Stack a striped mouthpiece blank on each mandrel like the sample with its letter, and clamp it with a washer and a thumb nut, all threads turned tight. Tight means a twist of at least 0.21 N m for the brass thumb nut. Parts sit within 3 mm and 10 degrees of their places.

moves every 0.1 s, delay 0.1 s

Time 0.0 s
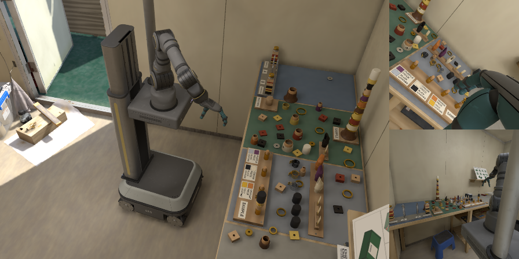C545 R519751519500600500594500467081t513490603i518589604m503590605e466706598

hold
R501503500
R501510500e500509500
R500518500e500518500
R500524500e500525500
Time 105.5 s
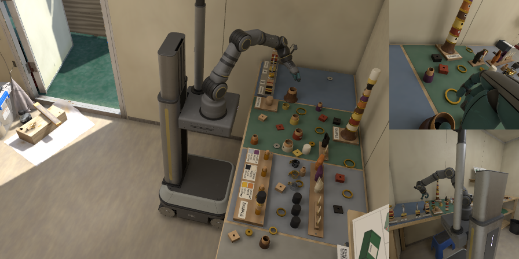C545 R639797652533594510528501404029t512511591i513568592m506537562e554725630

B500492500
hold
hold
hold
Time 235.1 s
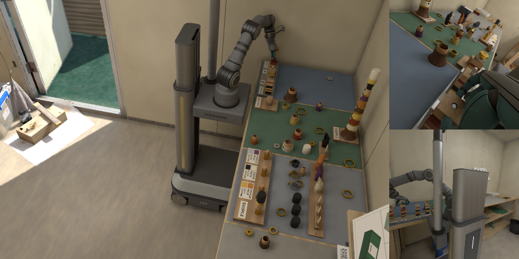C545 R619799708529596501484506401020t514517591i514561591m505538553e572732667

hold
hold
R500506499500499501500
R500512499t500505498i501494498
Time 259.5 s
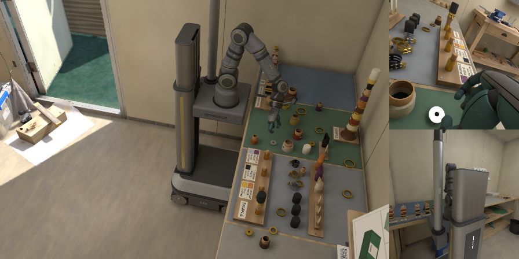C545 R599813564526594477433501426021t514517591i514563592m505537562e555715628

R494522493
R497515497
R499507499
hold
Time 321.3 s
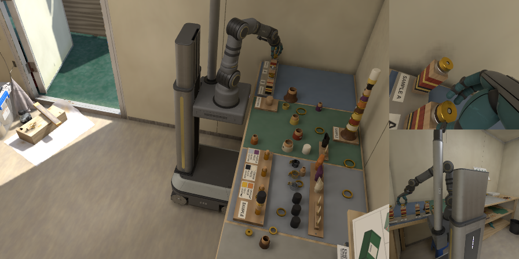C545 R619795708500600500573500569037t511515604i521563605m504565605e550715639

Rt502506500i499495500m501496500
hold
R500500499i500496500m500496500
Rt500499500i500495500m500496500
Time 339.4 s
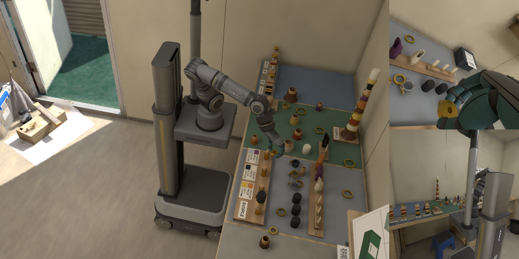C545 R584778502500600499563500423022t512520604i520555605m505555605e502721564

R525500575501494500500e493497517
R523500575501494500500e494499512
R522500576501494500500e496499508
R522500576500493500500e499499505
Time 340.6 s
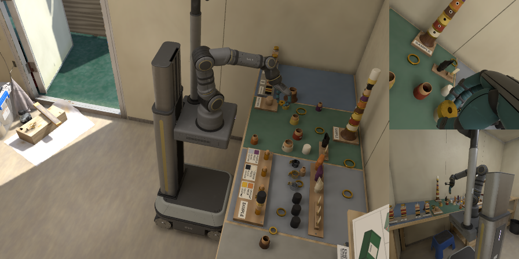C545 R606781585499600499582500443022t512520604i520555605m505555605e509716577

R512503577501488499500
R511504577501487500500
R509504577501487500500
R508504578501486500500t500514497
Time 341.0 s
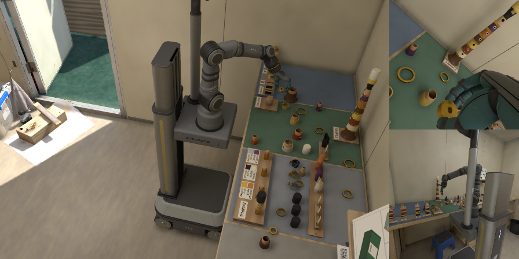C545 R611782614500600499590500457022t512520604i520555605m505555605e519714585

R508505577501485500500
R507505577501485500500
R506505577501485499500
R504505577501484499500
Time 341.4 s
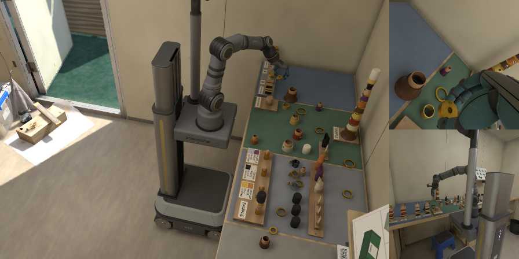C545 R613784642499600499596501473022t512520605i520555605m505555605e529715596

R504506575501483499500e522515538
R503506572501483500500
R502506560501486500500
R501505545501489499500
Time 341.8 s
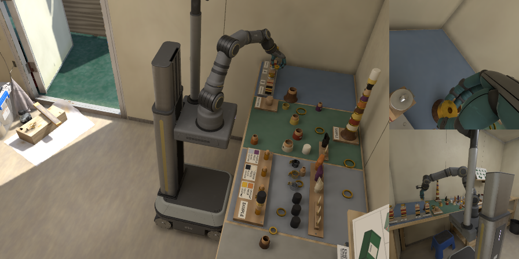C545 R614787670499600499600501494022t512520605i520555605m505555605e538721609

R501503525
R501500510
hold
R501498499
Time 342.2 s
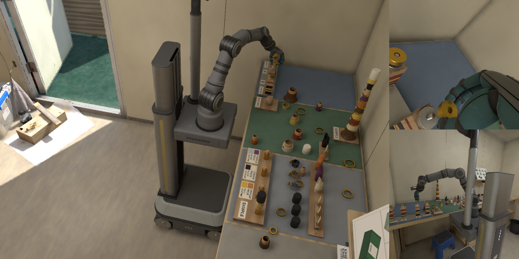C545 R614789680500600500600500501022t512520605i520555605m505555605e541724616

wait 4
R500499498
hold
hold
hold
R497501501
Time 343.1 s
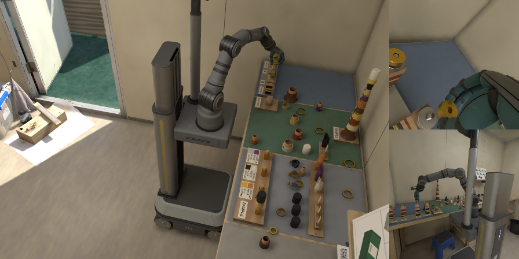C545 R615788679500600500600500501022t512520605i520555605m505555605e541724615

R495502504
R494505504
R497506502
R499507500
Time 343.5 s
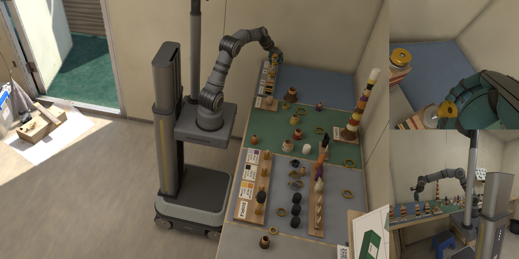C545 R613790681500600500600500501022t512520605i520555605m505555605e541725616

R500507499t501512497m501495499
R500505499t501510498i499496499m501496499
hold
Rt502511497i499495499m500494498
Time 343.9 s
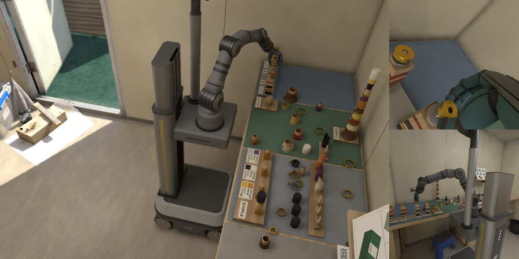C545 R613792681500600500600500501023t512520605i520555605m506556606e541725616

Rt502512497i499494499
Rt502514496i499493498m500493497
R500501500
R500498500
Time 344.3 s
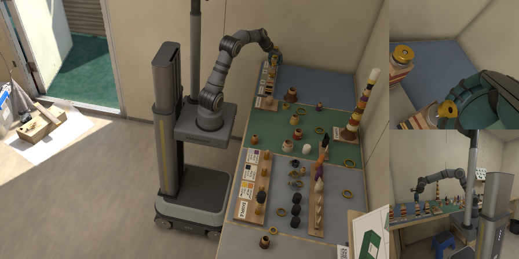C545 R613792681500600500600500501022t512521604i520555605m506556605e541725616

R500494499
R501491498
R503489496t501509498i499496499m499496499
R505491494
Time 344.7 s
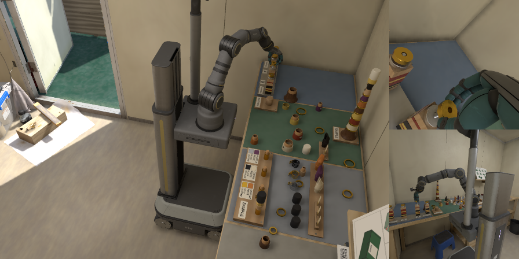C545 R613790681500600500600500501022t512520604i520555605m506555605e541725616

R506493494
R505496495m500495498
hold
hold
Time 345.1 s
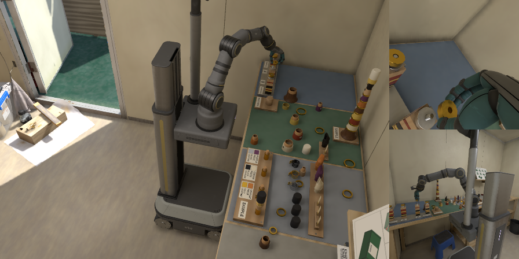C545 R615788679500600500600500501023t512520604i520555605m505556605e541724615

Rt502512497i499494498m500494498
Rt502513497
R499500500t501514497i499493498m500493498
R497502502
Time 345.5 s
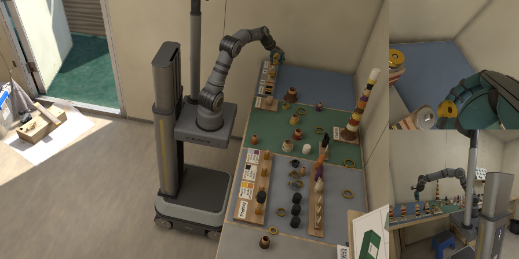C545 R615788679500600500600500501023t513520604i520555605m506555605e541724615

R494505504
R495507504
R497508502
R499508500
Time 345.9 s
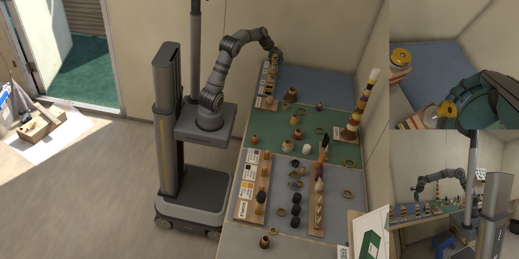C545 R613790681500600500600500501023t513520604i520555605m506555606e541724616

R500507499
R500505499
hold
Rt500509498i499496499m500495498
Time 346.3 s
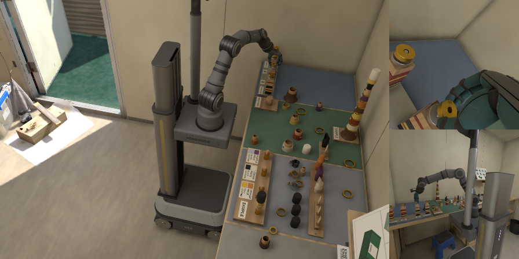C545 R613793681500600500600500501023t513520604i520555605m506555606e541725617

hold
hold
R500502499
R500505499
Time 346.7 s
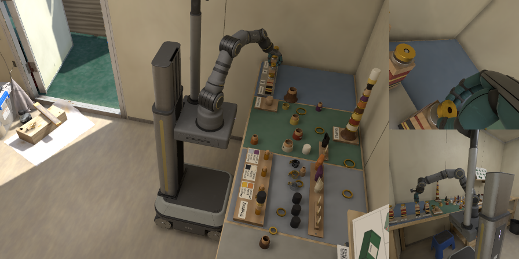C545 R613793681500600500600500501023t513520604i519555605m506555605e541725617

R500505499
hold
Rt501512497i500495499m499495498
Rt501513497i499494499m499494498
Rt501514497
R501501498500503501500
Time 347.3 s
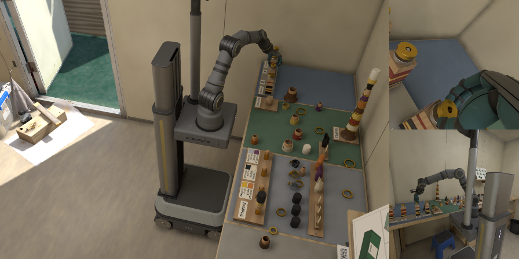C545 R613794681500600500600500501023t513520604i520555605m505555605e541725617

R500501498500523501500
R500502498500545501500
R500502498499560500500
R499501498499561500500
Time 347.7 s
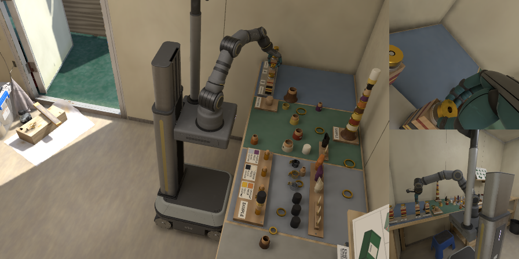C545 R613794681499600501594501467022t513520605i519555605m505555605e542729622

R498500498499543500500
R499498498
R499498498500506500500
hold
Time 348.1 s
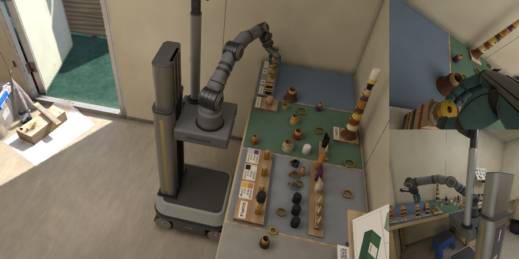C545 R612794681500600500569500428022t513521605i519556605m505555605e547742633

hold
R500498498500481500500t500513497i500493498
R501498498500461500500
R501498498500447500500t499511497i500494498m500495498
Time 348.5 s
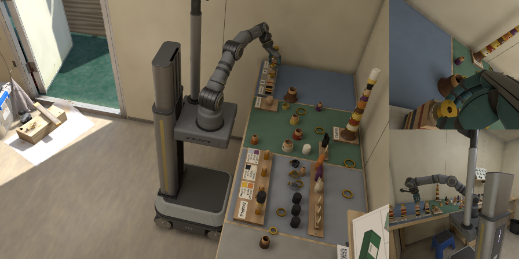C545 R612794681500600500577500436022t513521605i520555605m505555605e547740632

R501498499500444500500t499513497i499494498m500494498
R501499499501443500500t499514496
R501498499501443500500
R501498499501443500500
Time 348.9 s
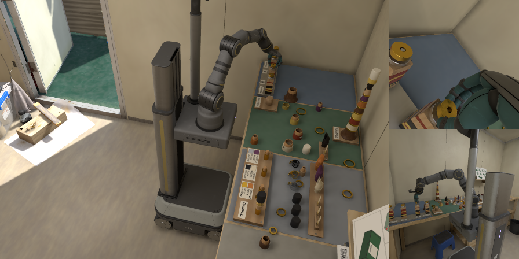C545 R613794681499600500600501502022t513521605i520555605m505555605e542726619

R501499500500443500500
R502499500500444500500
R502499500501444500500
R502499500501444500500
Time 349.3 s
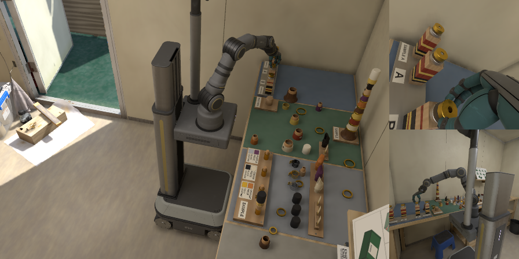C545 R612794681499600498575502566022t511521604i520555605m505555605e545722607

R502499501502443501500
R501498501502443501500
R502498500502446501500
R502498500502463501500
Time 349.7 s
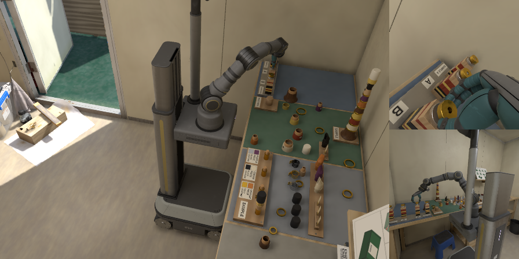C545 R612794682500600498513502599022t511520604i520555605m505555605e560729598

R502498500502482501500
R501498500501495500500
hold
hold
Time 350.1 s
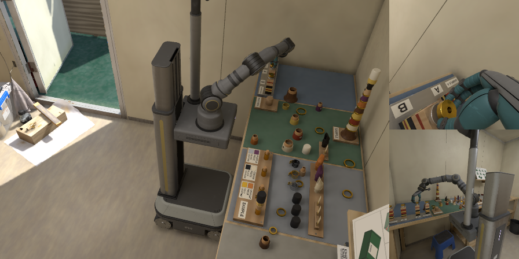C545 R613794682500600500489500599022t512520604i520555605m505554605e568736597

R502499500500507500500
R502500500500513500500t501514496
R502501499501518500500
R502501499501519500500
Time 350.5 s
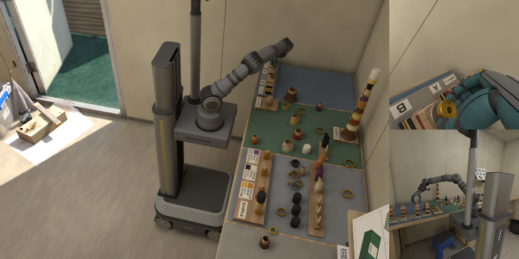C545 R613794682500600499498501600022t512520604i520555605m505554605e566735597

R501502499501519500500
R501502499500521500500
R501503499499533501500
R502503499499545501500
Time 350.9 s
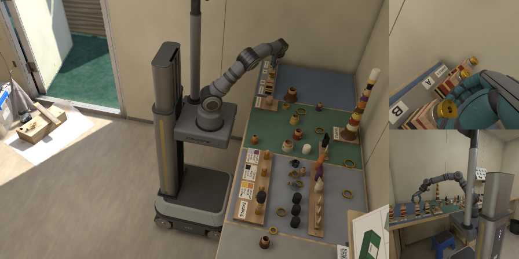C545 R613794681500600500524500597022t512520604i520555605m505554605e561729597

R501502498500554500500
R501502498500556500500
R501501498501557499500
R501501498501557499500
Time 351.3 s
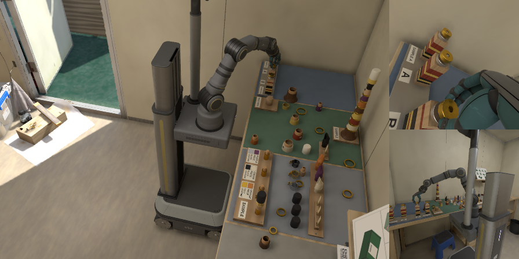C545 R613795681499600499578502563022t511521604i520555605m505554605e547723606

R501500498500558499500t503513497i499494498
R501501498500558499500
R500500498499558499500
R500500498499558499500
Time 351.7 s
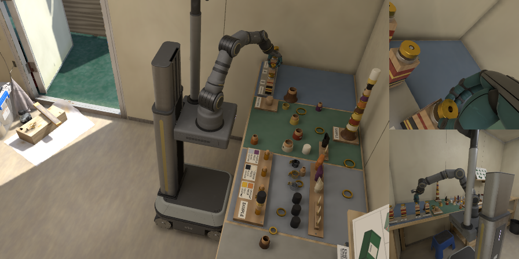C545 R613795681499600500600501496022t511520604i520555605m505554605e541725617

R500501498499557499500
R499500498499554499500
R499498499500537499500
R499496499500519500500
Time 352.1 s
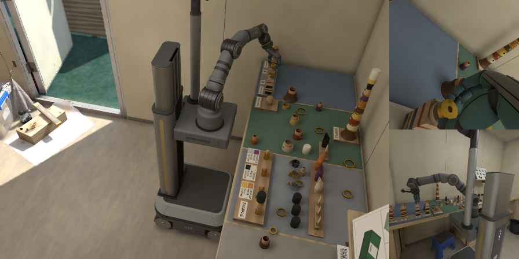C545 R612794681500600500575500434022t512520604i520555605m505554605e544737631

hold
Rt503512498
Rt503513497i498493498
hold
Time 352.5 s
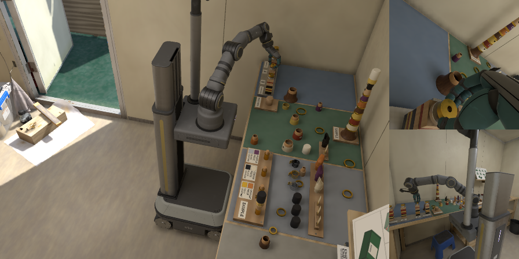C545 R612794681499600500568500427022t512521604i520556605m505555606e546742634

hold
R501499499500498500500t501507499i500496499m500497499
R502500500500496500500t499500500i501500500m500499500
R504500498500493500500t500499500i500501500m500501500
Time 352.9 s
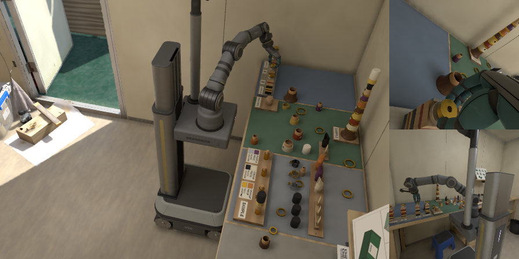C545 R612794681499600500569500428023t512520604i520556605m505555606e546742634

R507500496500491500500t500499500i500502500m500502500
R511500497500486500500t500499500i500503500m500503500
R514501500500482500500t501500500i500503500m500503500
R516500502500480500500t502500499i500504500m500507499
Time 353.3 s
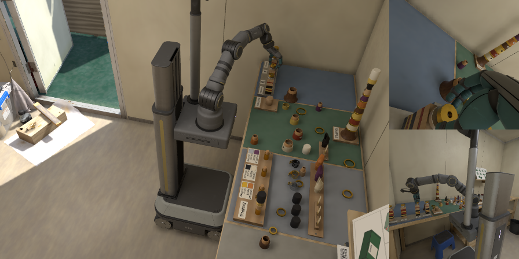C545 R615794681499600500579500438033t511513605i520558605m505557606e546739632

R516501501500479500500t503503499i500504500
R514501499500479500500t502506500m500504500
R512500496500479499500t501509499
R509500493500479499500t498511499
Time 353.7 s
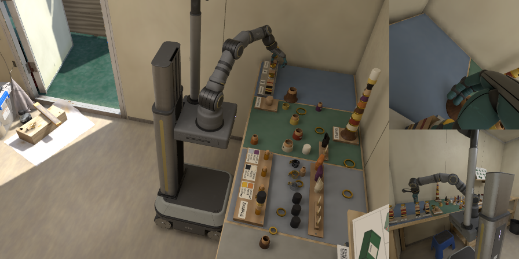C545 R620794682499600500592500461043t516508605i520562605m505563605e546736629

R506500491500478500500t496511499
R502500490500478500500t493510500
R498501490500478500500t489506500
R493501493500478501500
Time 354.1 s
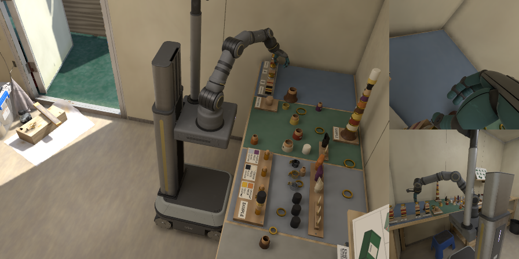C545 R622794680500600500599500486028t521523603i520563605m505564605e545731623

R490502497500478501500t489494501
R488502501500478500500t491490501
R487502505500478500500t494487502
R487501509500478500500t499486502
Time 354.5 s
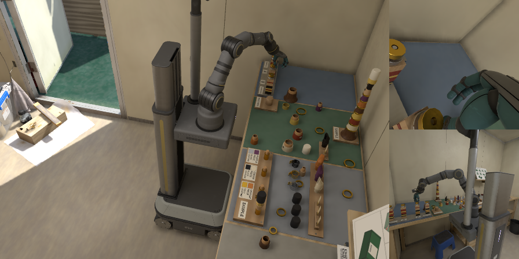C545 R619794679500600500599500513026t507524603i520563605m505564605e543726617

R489501512500479500500t502487501
R491500514501479500500t505490501
R494500516501478501500t508495501
R499500515501478501500t511499501
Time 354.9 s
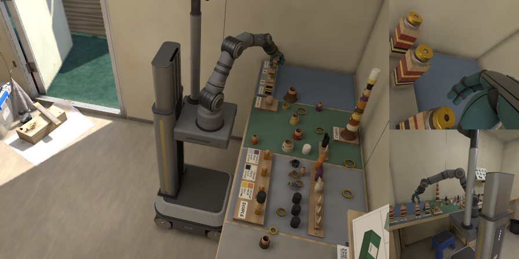C545 R615795683500600500592500539043t504508604i520563605m505564605e543724613

R502500514500479501500t511504501
R505500511500479500500t509508500
R507500508500479500500t505511500
R509499504501479500500t502512499
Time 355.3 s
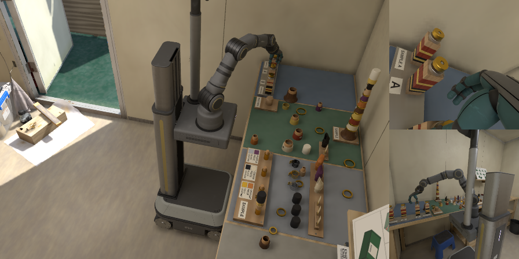C545 R616795688500600499578501563046t517505605i520563605m505564605e548726612

R509500500501479500500t498512499
R508500496501478500500t496510499
R506500492500478500500t492507500
R503501489500478501500t490502500
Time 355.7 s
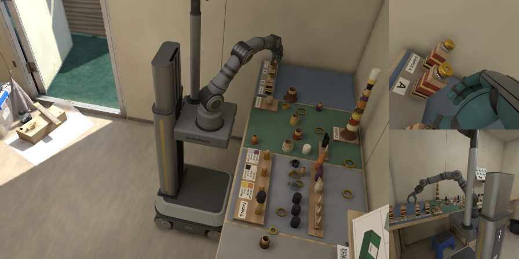C545 R618794689500600500559500581030t523520603i520563605m505564605e555728608

R499501488500478501500t489496501
R494502488500478501500t489490502
R490502489500478501500t492485502
R486502492500478501500t496482503
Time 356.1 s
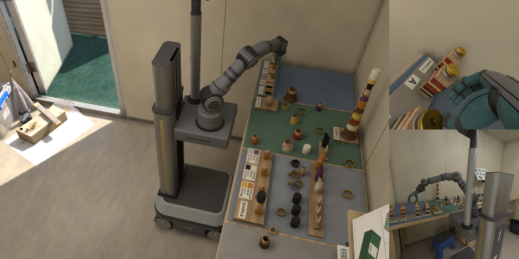C545 R618794686500600499535500594023t509528602i520563605m505564605e561731602

R483501496501478501500t501482502
R482500500501478500500t504486501
R483500503501479500500t508492501
R486500506500479501500t509498501
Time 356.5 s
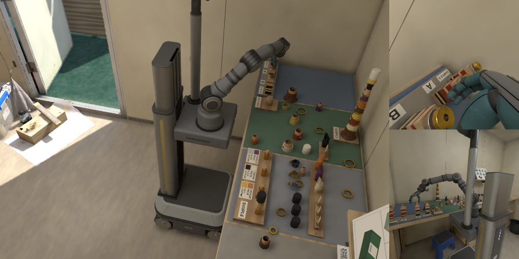C545 R612795685500600500508500600044t505507604i520563605m505564605e564733598

R489500508500479501500t508503501
R492500509500479500500t505507500
R494499510500479500500t503510500
R497499512500479500500t501513500
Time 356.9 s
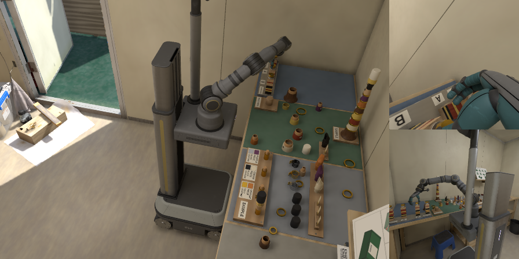C545 R608795687500600500481500598049t516502605i520563605m505564605e569738600

R500499513500480500500t497515499
R502500510500486500500t495514499
Rt491509499
Rt493504500
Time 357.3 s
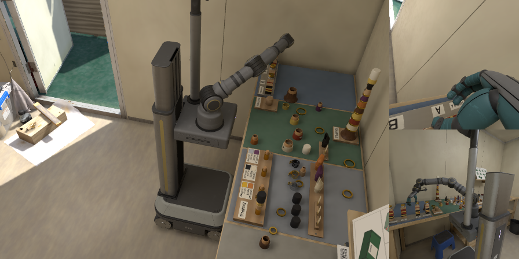C545 R608795692500600500461500592033t517517604i520563605m505564605e572745607

R500499498t496499501
Rt499496501
R501499498
R506500496
R511500493
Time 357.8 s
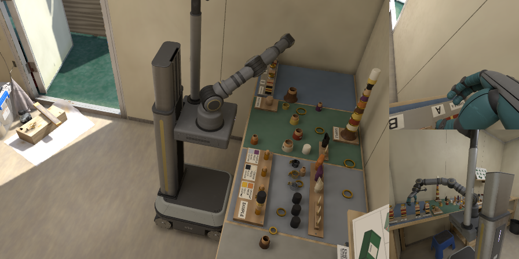C545 R608795692500600500460500592034t512517605i520563605m505564605e573746608

R514500490t499497500
R514500488t498493501
R510501485t498489501
R505501483t500485502
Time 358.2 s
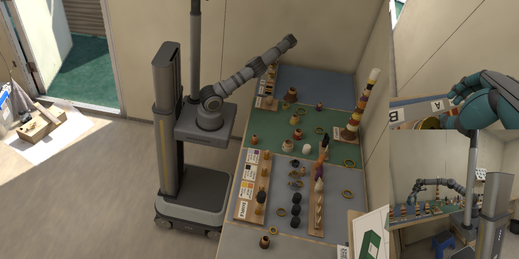C545 R611795690500600500460500592025t512526603i520563605m505564605e573748608

R499501483t502482502
R493501486t506482502
R488500492t510488501
R486499497t510495500
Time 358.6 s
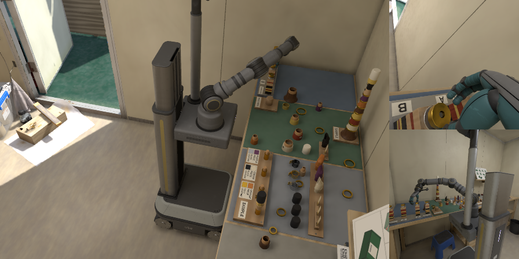C545 R612795685500600500460500592040t507511604i520563605m505564605e574746603

R488499502t506501500
R490499505t504505500
R493500509t501507500
R497500511t499508500
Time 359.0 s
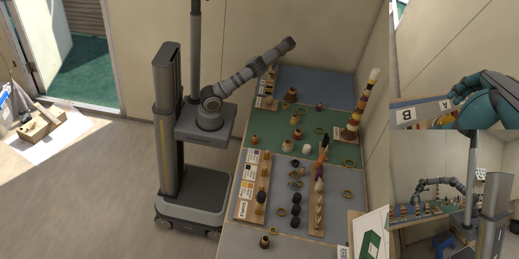C545 R608795685500600500460500592045t517506605i520563605m505564605e572743601

R502499511t497510500
R507499510t496511499
R512500507t494511499
R515500503t491508499
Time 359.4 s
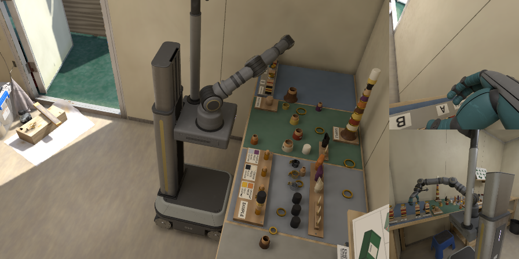C545 R607795689499600499460500592039t524512604i520563605m505564605e572745605

R515501496t490503500
R514501491t489497501
R510502487t488493501
R506502484t489488502
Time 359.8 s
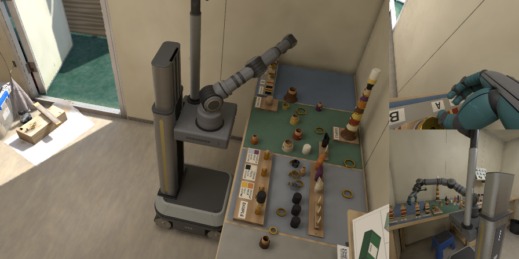C545 R611795690500600500460500592023t516528602i520563605m505564605e573748608

R501502484t493484502
R495501486t498481503
R490501490t502483502
R487499495t506489502
